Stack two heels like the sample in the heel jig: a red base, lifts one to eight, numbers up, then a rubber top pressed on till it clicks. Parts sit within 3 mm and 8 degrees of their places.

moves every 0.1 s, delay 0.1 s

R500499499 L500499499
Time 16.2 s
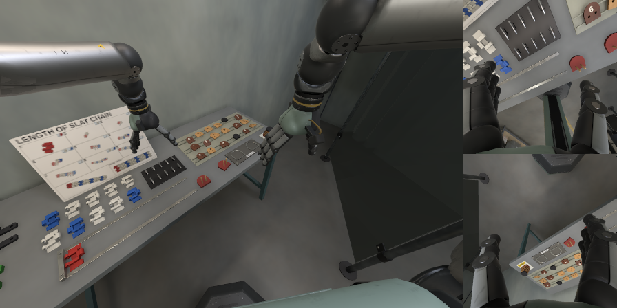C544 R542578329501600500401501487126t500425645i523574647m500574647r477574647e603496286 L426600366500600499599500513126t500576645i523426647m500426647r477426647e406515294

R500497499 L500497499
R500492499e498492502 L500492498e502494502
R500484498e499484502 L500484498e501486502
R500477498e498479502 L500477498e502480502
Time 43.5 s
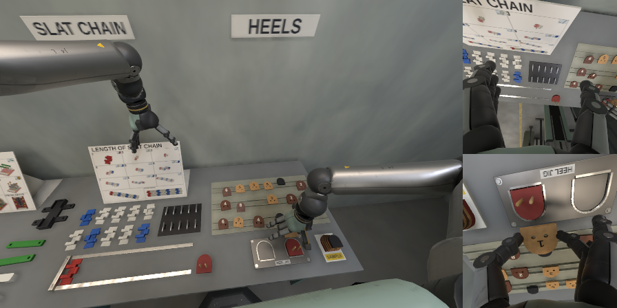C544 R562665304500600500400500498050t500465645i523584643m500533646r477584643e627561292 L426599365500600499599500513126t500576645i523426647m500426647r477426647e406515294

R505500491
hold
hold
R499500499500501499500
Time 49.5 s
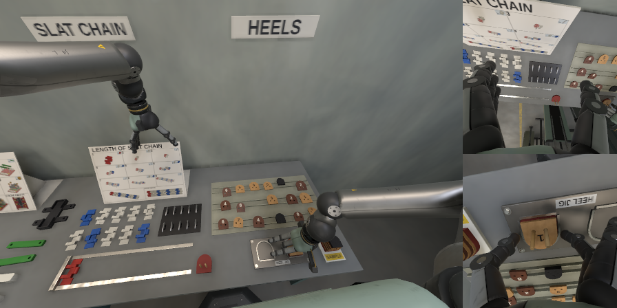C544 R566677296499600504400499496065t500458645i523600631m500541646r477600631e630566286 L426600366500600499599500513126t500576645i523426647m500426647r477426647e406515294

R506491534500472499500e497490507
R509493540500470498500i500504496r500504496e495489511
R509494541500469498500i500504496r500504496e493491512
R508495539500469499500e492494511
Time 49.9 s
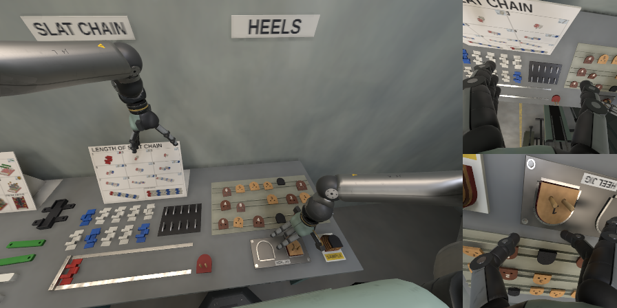C544 R569673310500600503409501458065t500458645i523600632m500541646r477600632e629562288 L426599366500600499599500513126t500576645i523426647m500426647r477426647e406515294

R508496537500469499500e491495512
R509496536500469499500i500504496r500504496e490495513
R509496537500469499500e488495515
R508496537500469499500e487495516
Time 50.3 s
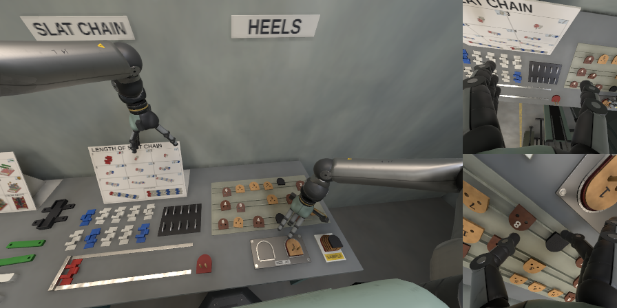C544 R573671327499600502438501422065t500458645i523599632m500541646r477599632e626559293 L426599365500600499599500513126t500576645i523426647m500426647r477426647e406515294

R509496540500470499500e483495520
R509497541500472499500
R508498537500472499500
R507500528500473499500
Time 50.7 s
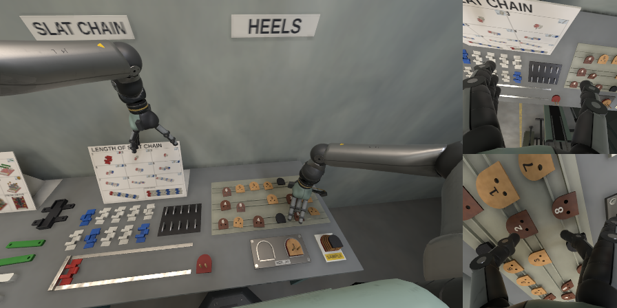C544 R577670344500600501478500402065t500458645i523599632m500541646r477599632e621556300 L426599365500600499599500513126t500576645i523426647m500426647r477426647e406515294

R504502517500480500500
R501502507501488500500
R501501501
hold
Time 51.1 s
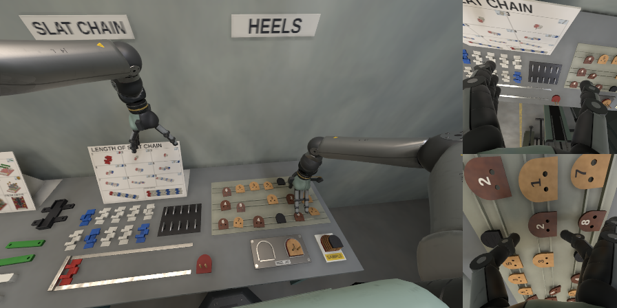C544 R579671353499600500508500400065t500458645i523599632m500541646r477599632e616556304 L426599365500600499599500513126t500576645i523426647m500426647r477426647e406514293

R499499498500500500500
hold
R499500499
R499504497
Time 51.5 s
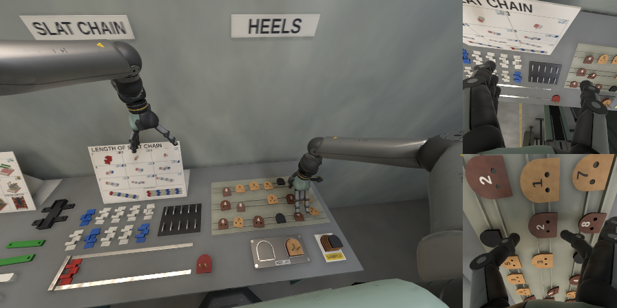C544 R579671353500600500510500400065t500458645i523599632m500541646r477599632e616556304 L426599365500600499599500513126t500576645i523426647m500426647r477426647e406514294

R499509495
R499514495
R499516496500501500500
R499514497
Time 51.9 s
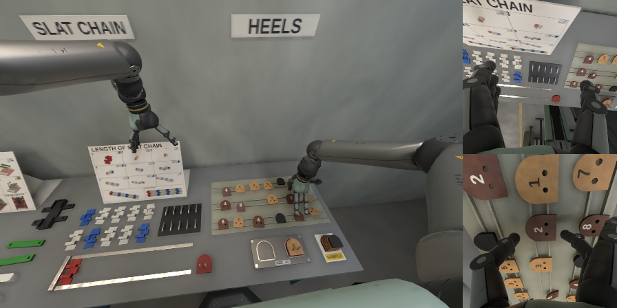C544 R579675352500600500510500400065t500458645i523599632m500541646r477599632e616558304 L426599365500600499599500513126t500576645i523426647m500426647r477426647e406514294

R500509499
R500504499
hold
hold
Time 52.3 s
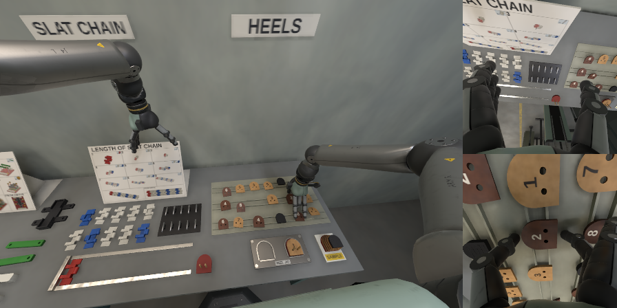C544 R579680351500600500509500400065t500458645i523599632m500541646r477599632e615561305 L426599365500600499599500513126t500576645i523426647m500426647r477426647e406514294

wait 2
Rt500504500i500504497m500496500r500504497
Rt500505500m500495500
Rm500495500
Rt500505500m500495500
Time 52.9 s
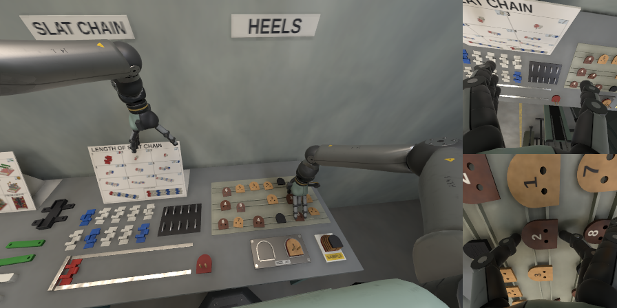C544 R579680352499600500509500400059t500461645i523602630m500537646r477602630e615561305 L426599365500600499599500513126t500576645i523426647m500426647r477426647e406514294

Rt500505500m500495500
Rt500501500m500495500
Rt500505500i500499501m500492499r500499501
Rt500511498i500495504m500482496r500495504
Rt500517496i500494505m500475493r500494505
Ri500494505r500494505
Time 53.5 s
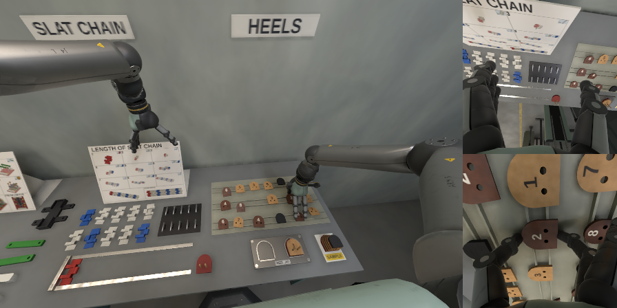C544 R579680352499600500509500400052t500464645i523600631m500533646r477600631e615561305 L426599365500600499599500513126t500576645i523426647m500426647r477426647e406514294

R499495498t500518496i500494505m500475493r500494505
R499488498i500494505r500494505
R497480494i500493505r500493505
R494473485e507485495
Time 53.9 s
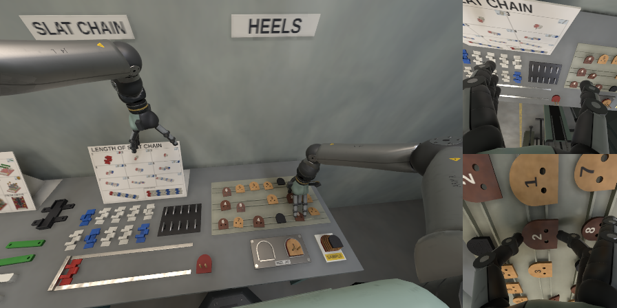C544 R579677351499600500509500400051t500465645i523593637m500533646r477593637e615560304 L426599365500600499599500513126t500576645i523426647m500426647r477426647e406514294

R489473474
R485479462499499500500i500496502r500496502
R483486455i500496502r500496502
R481490453i500495503r500495503
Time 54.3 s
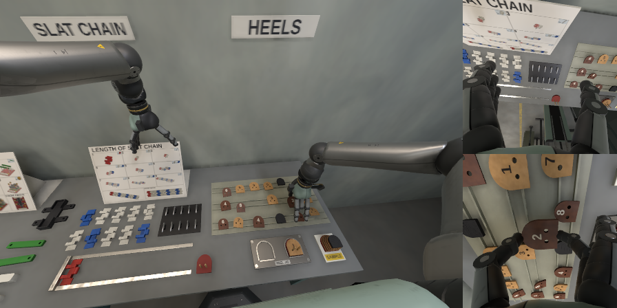C544 R574668339499600500509500400051t500465645i523587641m500533646r477587641e621555299 L426600365500600499599500513126t500576645i523426647m500426647r477426647e406515294

R480493452i500495503r500495503
R480494453
R481494452500499500500e501499499
R481494452
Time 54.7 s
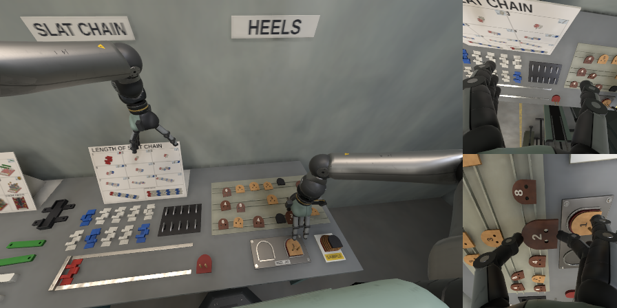C544 R566665319500600500510500400051t500465645i523582644m500533646r477582644e625556295 L426600365500600499599500513126t500576645i523426647m500426647r477426647e406515294

R481496452
R481499455
R485503463
R490506475
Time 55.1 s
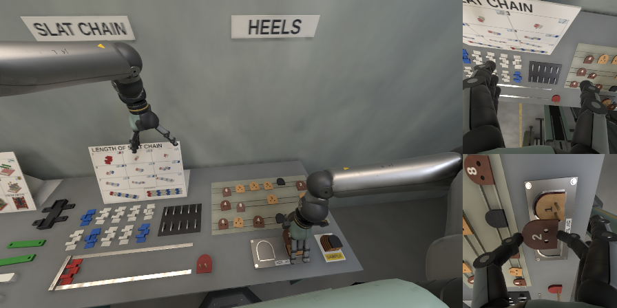C544 R558664300500600500511500401051t500465645i523582644m500533646r477582644e623557297 L426599366500600499599500513126t500576645i523426647m500426647r477426647e406515294

R495506486
hold
R499500498
hold
